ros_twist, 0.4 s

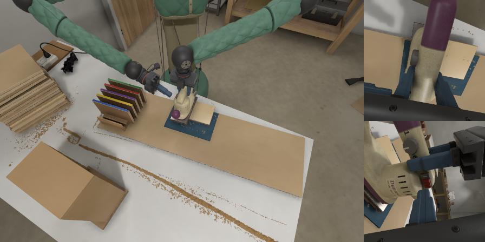R 759 -114 971, 60 77 -22, 14 18 97, 0. L 743 -41 961, 1 1 -100, 43 90 1, 34. Base. Camera 1306 -76 1669, -49 1 -87, 8 100 -3

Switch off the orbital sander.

right_twist: {linear: {x: 0.000, y: -0.002, z: -0.001}, angular: {x: 0.00, y: 0.00, z: 0.00}}
right_gripper: {position: 0.000}
left_twist: {linear: {x: -0.002, y: -0.004, z: -0.001}, angular: {x: 0.00, y: 0.00, z: 0.00}}
left_gripper: {position: 0.024}
cmd_vel: {linear: {x: 0.000, y: 0.000}, angular: {z: 0.000}}
